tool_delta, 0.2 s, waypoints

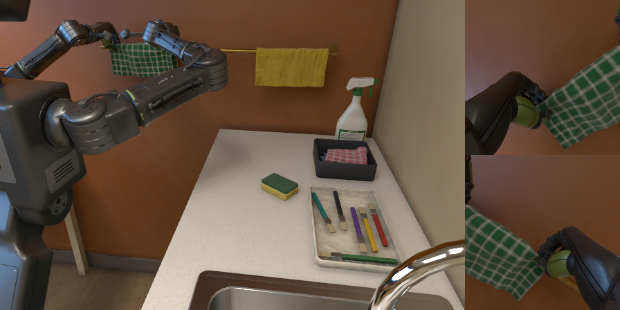R -244 232 1312, 1 74 67, 3 -67 74, 0, tips 15 45 123, 21 60 125, 4 62 126, -13 58 121, -27 58 110. L -439 237 1350, 16 73 66, -17 68 -71, 16, tips 15 -31 125, 21 -61 128, 4 -61 127, -13 -60 123, -28 -51 110. Base. Camera 1483, 0 46 89, 100 0 0

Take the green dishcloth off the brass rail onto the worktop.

R499499505501500500499t501510496i500495498m500494498r500499500l500500500 L500501498499500500485t501483495i500515495m500508497r501505498l500499500 B500500500
